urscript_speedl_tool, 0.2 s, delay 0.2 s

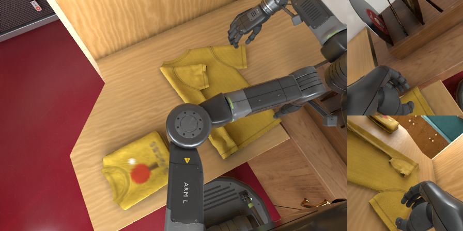R 232 659 521, 0 100 0, -96 0 -29, 31, tips 15 24 125, 21 69 125, 4 70 125, -13 70 122, -27 72 109. L 338 682 247, -27 95 -16, -81 -31 -50, 27, tips 15 -26 124, 21 -68 125, 4 -68 125, -12 -68 121, -28 -70 109. Base. Camera 1532, -3 94 34, 100 3 0

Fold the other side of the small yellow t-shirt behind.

speedl(in_tool([0.000, 0.000, 0.000, 0.00, 0.00, 0.00]), a=5) # right
rq_move(173) # right
set_thumb([0.000, 0.000, 0.000]) # right
set_index([0.000, 0.000, 0.000]) # right
set_middle([0.000, 0.000, 0.000]) # right
set_ring([0.000, 0.000, 0.000]) # right
set_little([0.000, 0.000, 0.000]) # right
speedl(in_tool([0.001, -0.015, 0.046, 0.00, 0.00, 0.00]), a=5) # left
rq_move(182) # left
set_thumb([0.000, 0.000, 0.000]) # left
set_index([0.000, 0.000, 0.000]) # left
set_middle([0.000, 0.000, 0.000]) # left
set_ring([0.000, 0.000, 0.000]) # left
set_little([0.000, 0.000, 0.000]) # left
set_base([0.000, 0.000, 0.00])
